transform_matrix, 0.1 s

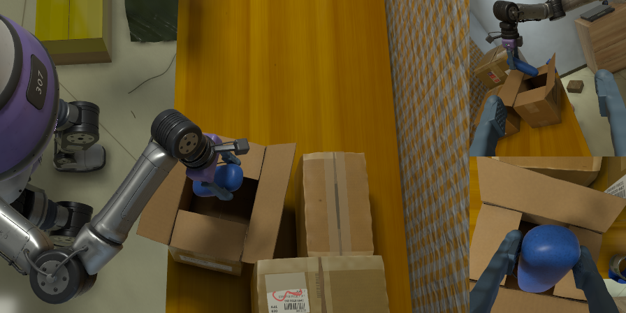R 603 -250 1083, 43 -10 -90, -22 -98 0, 57. L 451 189 1192, -7 -98 -19, -98 10 -16, 100. Camera 612 -622 2263, 0 33 -94, 100 0 1
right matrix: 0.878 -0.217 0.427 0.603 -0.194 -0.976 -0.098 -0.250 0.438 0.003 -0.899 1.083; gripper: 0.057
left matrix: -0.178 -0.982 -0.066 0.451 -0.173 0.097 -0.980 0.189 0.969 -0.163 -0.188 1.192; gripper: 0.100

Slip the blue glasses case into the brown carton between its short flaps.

right matrix: 0.881 -0.217 0.421 0.605 -0.197 -0.976 -0.093 -0.250 0.431 -0.001 -0.902 1.070; gripper: 0.047
